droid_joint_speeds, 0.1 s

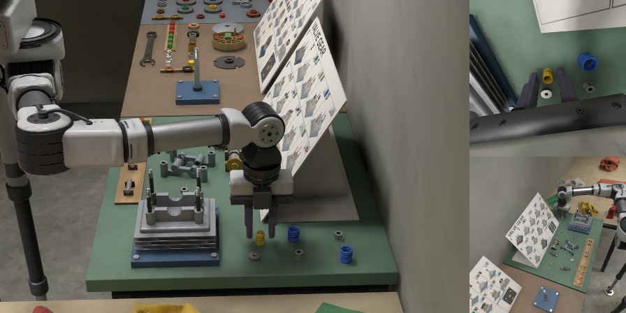R joints 80 98 -92 99 -83 87 -72, 686 -263 29, 0 0 -100, 100 1 0, 30. Torso joints 584. Base. Camera 626 -1435 890, 1 86 -51, 100 -2 -1

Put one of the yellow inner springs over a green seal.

[0.00, -0.01, -0.01, 0.00, -0.01, -0.01, 0.00, 0.73, 0.000, 0.000, 0.000, 0.00]
